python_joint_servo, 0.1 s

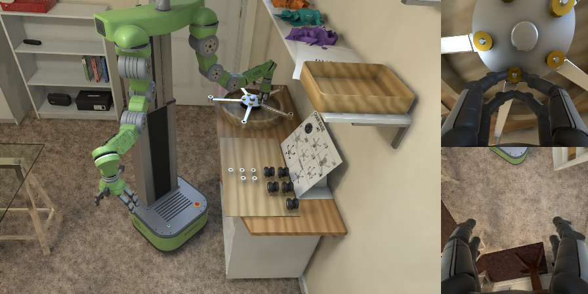R joints 52 -21 79 53 124 142 41, 326 -510 976, 0 0 -100, 86 52 0, 126, tips 18 -74 147, 18 74 147, -18 74 147, -18 -74 147. L joints 79 19 21 61 136 125 -11, 178 684 874, 0 0 -100, -37 93 0, 18, tips 18 16 146, 18 -18 147, -18 -5 142, -18 5 142. Torso joints 787. Base. Camera 1109 -856 1978, -48 59 -65, 73 68 7
right.servo_j([0.908, -0.375, 1.370, 0.926, 2.168, 2.485, 0.717])
right.gripper.move(0.126)
right.move_thumb(0.018, -0.074, 0.147)
right.move_index(0.018, 0.074, 0.147)
right.move_middle(-0.018, 0.074, 0.147)
right.move_ring(-0.018, -0.074, 0.147)
left.servo_j([1.374, 0.327, 0.363, 1.059, 2.380, 2.179, -0.192])
left.gripper.move(0.018)
left.move_thumb(0.018, 0.016, 0.146)
left.move_index(0.018, -0.018, 0.147)
left.move_middle(-0.018, -0.005, 0.142)
left.move_ring(-0.018, 0.005, 0.142)
torso.move(0.787)
base.move(0.000, 0.000, 0.000)

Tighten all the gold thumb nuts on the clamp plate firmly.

left.servo_j([1.373, 0.314, 0.380, 1.056, 2.377, 2.182, -0.315])
left.gripper.move(0.003)
left.move_thumb(0.018, -0.015, 0.129)
left.move_index(0.018, 0.026, 0.120)
left.move_middle(-0.018, 0.024, 0.122)
left.move_ring(-0.018, -0.023, 0.123)
